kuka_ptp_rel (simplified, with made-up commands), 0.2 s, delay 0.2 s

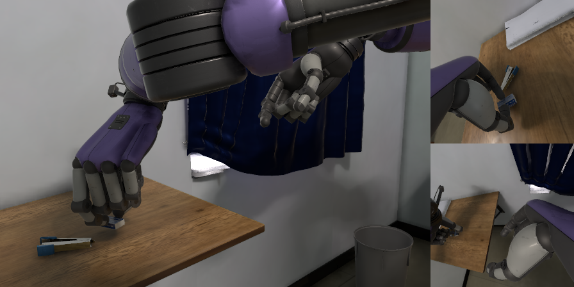R joints 81 11 -82 92 -111 49 -77, 684 296 953, -38 76 -52, 89 15 -44, 57, tips 27 24 218, 27 139 219, 10 76 130, -17 71 116, -38 68 105. L joints 74 59 -77 86 57 -113 140, 707 740 781, 0 0 -100, 45 -89 0, 7, tips 30 -58 196, 31 -104 198, 11 -79 110, -17 -75 98, -39 -73 89. Torso joints 400. Camera -122 1027 1152, 81 -53 -25, -56 -83 -3

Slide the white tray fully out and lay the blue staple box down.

R: PTP_REL {A1 -0.71, A2 0.13, A3 0.47, A4 -0.81, A5 2.17, A6 -0.84, A7 -2.07}
R: GRIP(57.1)
L: PTP_REL {A1 0.11, A2 1.94, A3 -0.24, A4 4.73, A5 -1.61, A6 1.90, A7 -4.00}
L: GRIP(0.0)
